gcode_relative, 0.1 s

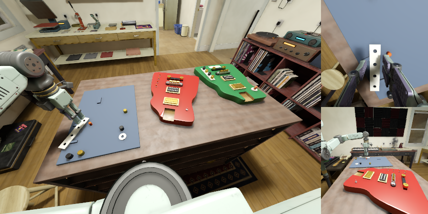R 605 289 76, 0 0 -100, -43 -90 0, 37. Base. Head -14 48. Camera 233 -19 465, 65 -16 -74, -24 -97 0

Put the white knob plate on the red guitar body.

G91 G1 X-0.5 Y-0.1 Z-4.9
